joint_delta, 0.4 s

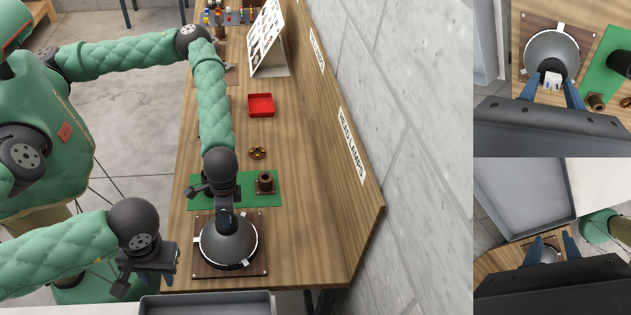R joints 34 116 -28 125 112 -85 123, 463 -604 1072, 0 0 -100, -98 21 0, 38. L joints 102 -9 -97 83 -77 83 85, 624 -384 954, 0 0 -100, 11 99 0, 47. Torso joints 564. Base. Camera 611 -969 1782, 6 70 -72, 99 -14 -4

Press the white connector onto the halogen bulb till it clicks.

R500500500500499500500500 L507501506499506507499533 B500500500
